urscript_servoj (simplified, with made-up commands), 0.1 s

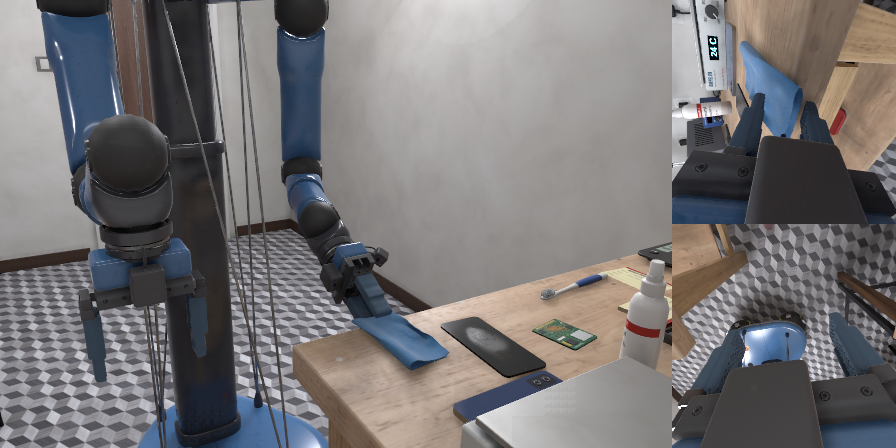R joints 0 31 84 0 -115 0, 601 -217 957, 0 0 -100, 0 -100 0, 94. L joints -19 -14 106 -30 -35 -56, 532 126 884, 88 0 -47, -47 0 -88, 41. Torso joints 709. Camera 1148 -282 1267, -84 46 -30, 48 88 0
right: servoj([0.0015, 0.5376, 1.4684, -0.0020, -2.0054, -0.0016])
right: rq_move(0)
left: servoj([-0.3365, -0.2368, 1.8504, -0.5221, -0.6167, -0.9721])
left: rq_move(143)
set_torso([0.709])

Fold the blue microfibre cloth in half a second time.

left: servoj([-0.3375, -0.2379, 1.8881, -0.4984, -0.6516, -1.0019])
